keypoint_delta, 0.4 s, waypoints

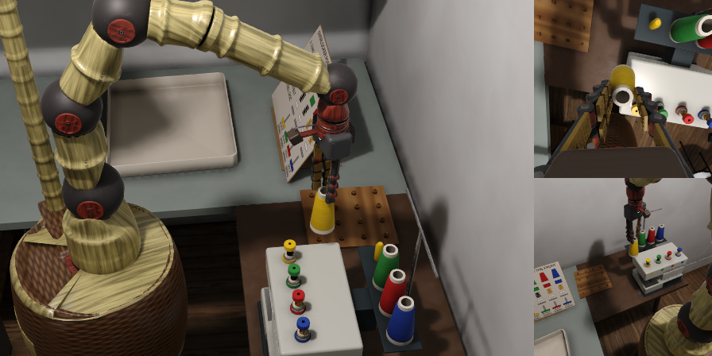R 130 1142 1181, -1 100 1, 33 1 -94, 34. Base. Camera 1521, 0 69 73, 100 0 0

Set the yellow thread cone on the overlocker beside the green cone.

R592501457503500495500500506 B500500500
